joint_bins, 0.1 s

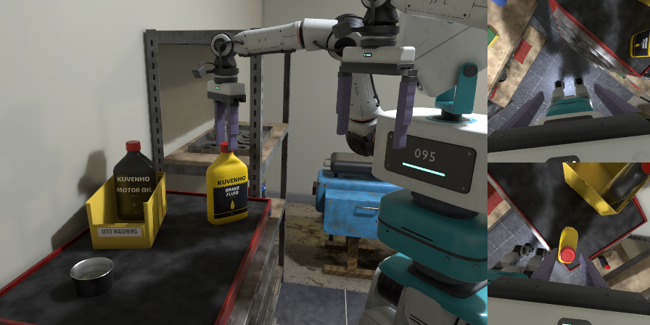R joints 150 -12 126 88 31 84 128, 403 -424 226, 0 0 -100, 0 -100 0, 56. L joints 144 6 -92 79 143 -102 78, 304 -27 313, 0 0 -100, 0 -100 0, 128. Torso joints 375. Camera 898 460 473, -51 -81 -29, -85 53 0

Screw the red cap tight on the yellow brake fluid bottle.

132 129 127 133 132 125 91 111 128 128 128 128 128 128 128 255 128
